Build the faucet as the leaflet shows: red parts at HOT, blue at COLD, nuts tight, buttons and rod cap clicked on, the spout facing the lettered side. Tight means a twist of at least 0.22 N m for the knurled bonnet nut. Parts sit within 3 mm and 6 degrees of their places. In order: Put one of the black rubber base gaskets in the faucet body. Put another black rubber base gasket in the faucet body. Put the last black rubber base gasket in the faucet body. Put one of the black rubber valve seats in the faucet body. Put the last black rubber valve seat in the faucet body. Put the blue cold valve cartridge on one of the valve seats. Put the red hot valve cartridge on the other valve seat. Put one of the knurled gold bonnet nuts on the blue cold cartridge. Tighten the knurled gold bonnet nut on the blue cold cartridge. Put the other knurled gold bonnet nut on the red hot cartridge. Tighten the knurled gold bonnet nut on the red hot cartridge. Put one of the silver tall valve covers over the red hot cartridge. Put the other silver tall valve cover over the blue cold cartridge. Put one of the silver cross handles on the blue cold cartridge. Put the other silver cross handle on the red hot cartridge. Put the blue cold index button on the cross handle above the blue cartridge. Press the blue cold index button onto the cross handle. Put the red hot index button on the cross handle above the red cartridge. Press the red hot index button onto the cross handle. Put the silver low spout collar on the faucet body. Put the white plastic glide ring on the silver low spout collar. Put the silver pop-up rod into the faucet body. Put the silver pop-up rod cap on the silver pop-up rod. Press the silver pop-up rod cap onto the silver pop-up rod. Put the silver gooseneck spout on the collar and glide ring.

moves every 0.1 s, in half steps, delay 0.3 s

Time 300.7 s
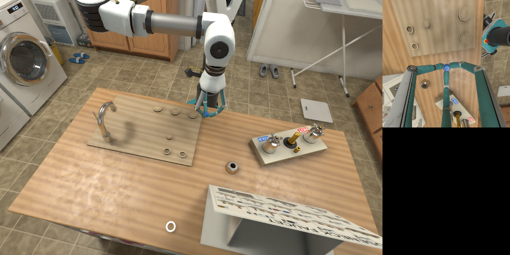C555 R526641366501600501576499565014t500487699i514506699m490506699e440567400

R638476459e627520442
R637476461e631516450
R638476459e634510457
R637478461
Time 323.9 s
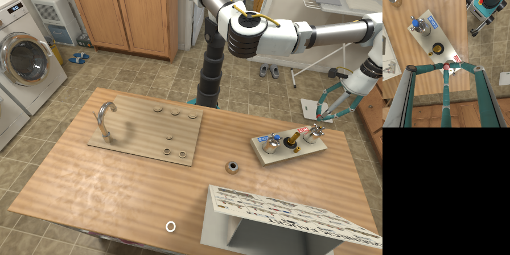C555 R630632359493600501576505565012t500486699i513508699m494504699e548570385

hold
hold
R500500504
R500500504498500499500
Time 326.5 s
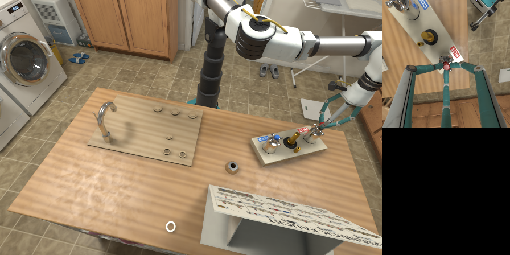C555 R638644360498600501576501565012t500486699i514507699m494504699e552575388

hold
R499498502
Ri484489493
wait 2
R502500501
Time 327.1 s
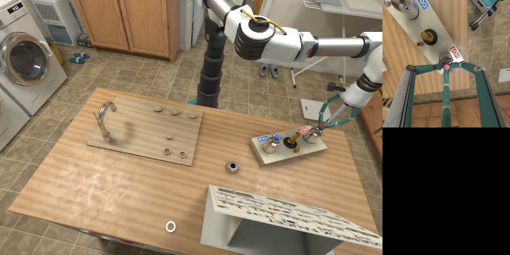C555 R638645360498600501576501565012t500486699i514507699m494504699e552575388

R503502499
R503506499
R502510501498500499500
R501510503
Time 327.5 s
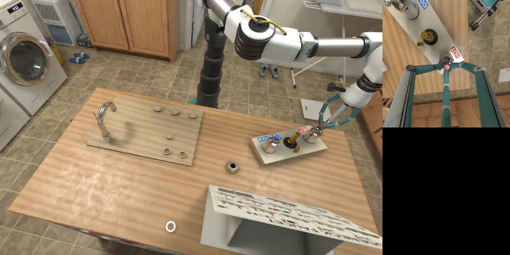C555 R638645360498600501576500565012t500486698i513508699m494504699e552575388

hold
hold
hold
hold
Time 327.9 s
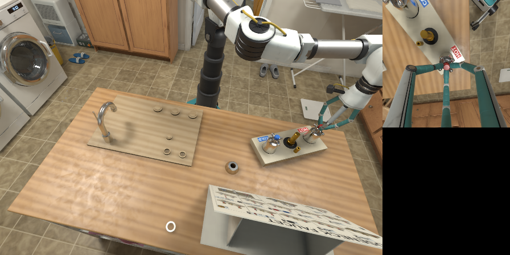C555 R639647359499600501576501565012t500486698i513508699m494504699e552576388

Rt500505498i492494497m505497498
Rt500499500i500500501m500500501
Ri501500500m499501500
Rt500499500i501501500m499501500
Rt500498500i502501499m498501499
Rt500497500m498501500
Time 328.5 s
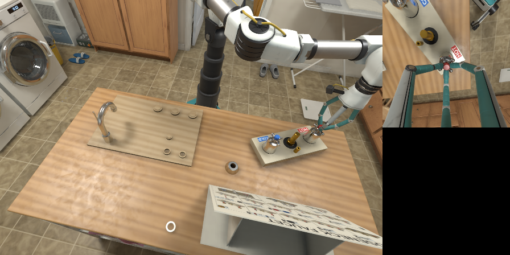C555 R639647359499600500576501565013t500485698i514508699m493504700e552576388

Rt500494500i505502500m492505500
Ri503502500m491505500
Rt500498501i502501500
hold
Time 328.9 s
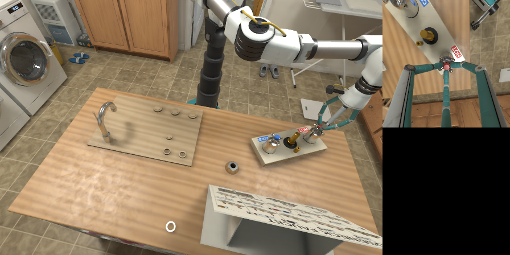C555 R639647359499600500576501565018t500483699i516510699m491505699e552576388

R500494504
R500490504
R498482506
R493472506499500497500
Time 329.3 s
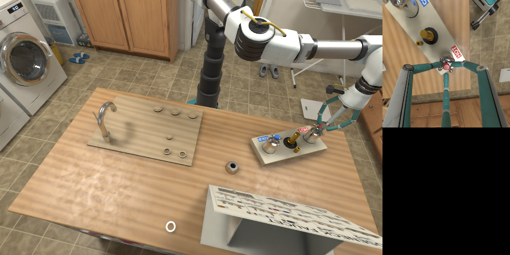C555 R639647359499600500576501565030t500479700i519511699m482510699e552576388

R491472507
R492478505
hold
hold
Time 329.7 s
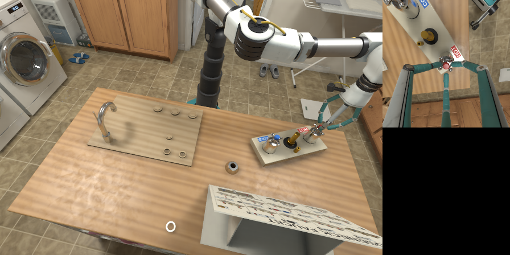C555 R638644360499600500576500565030t500479700i519511699m482510699e551576388

hold
Rt500503500i498499500m502499500
Rt500505500i496498500m504498500
Rt500505500
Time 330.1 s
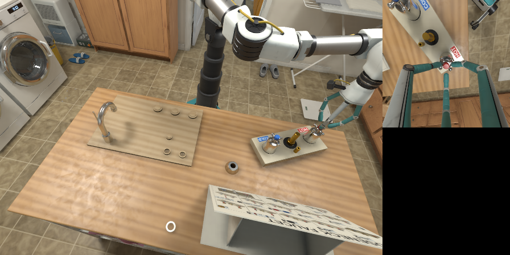C555 R638643360500600500576500565030t500479700i519511699m482510699e549575387

Rt500505500i496498500m504498500
Rt500505500i496498500m504498500
Rt500505500i497498500m504498500
Rt500505500i497498500m504498500
Rt500505500i497498500m504498500
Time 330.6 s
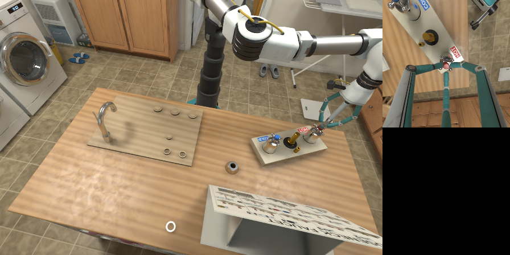C555 R637643360500600500576500565020t500485700i515509699m486508699e549575387

Rt500505500i497498500m504497500
Rt500505500i497498500m504497500
Rt500505500i497498500m504497500
Ri497498500m504498500
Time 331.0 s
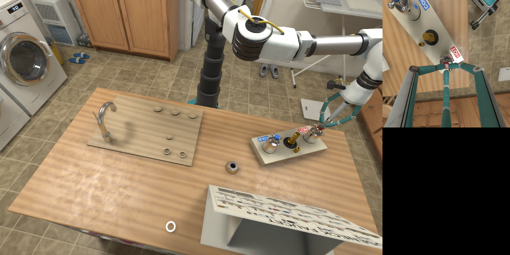C555 R637643360500600500576500565009t500491700i511507699m491506699e549575387

Ri496498501m504497500
R501502503i496498500
R501506503i495497500
R500510504t500505498i495497498m507496497
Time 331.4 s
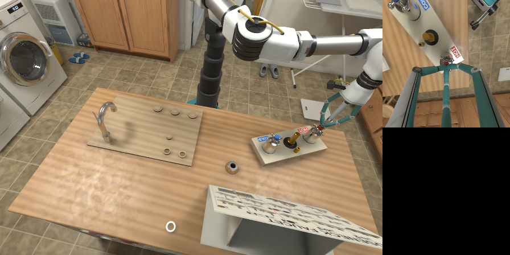C555 R637643360500600500576500565000t500496700i507504699m494504700e549575387

R500512504t500509497i491494496m511493495
R499514504t500512495i488493494m514491493
R499516504t500513495i485491493m516490493
R500518504t500513495m516490493
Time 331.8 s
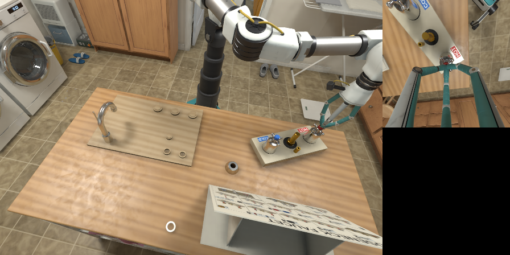C555 R638643360500600500576500565000t500495700i506503700m495503700e549575387

R500520504
hold
R500518504
R500512504
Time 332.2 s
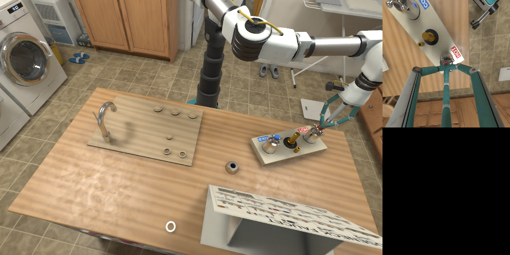C555 R638644360500600500576500565000t500496700i505503700m496503700e549576387

R500504504
R500494504
R500486504
R500484504
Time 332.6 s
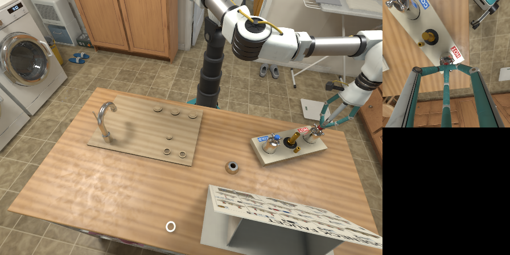C555 R638644360500600500576500565000t500496700i505503700m496503700e550576387

hold
hold
hold
hold
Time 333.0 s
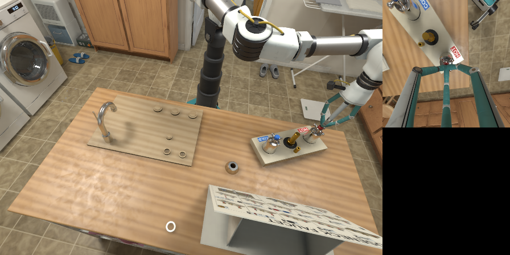C555 R638643360500600500576500565000t500496700i505503700m496503700e550575387

R487478499t500512495i487492494m515490493
R469462492t500501497i496497496m505496496
R434462477t500481500i514508500m486507500e436486467
R400476466t500467500i527515500m473515500e402496458
R374490454t500469501i527516501m472516501e380504456
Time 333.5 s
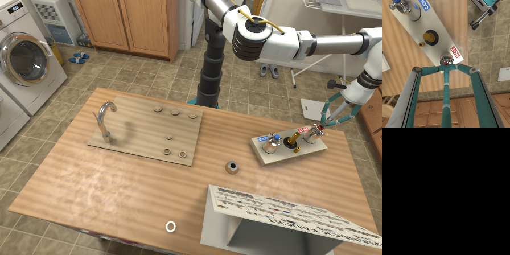C555 R637641360500600500576500565000t500496700i505503700m496503700e549575387

R362496451e371508461
R360502451e370508469
R360506451i501501500
R362512451
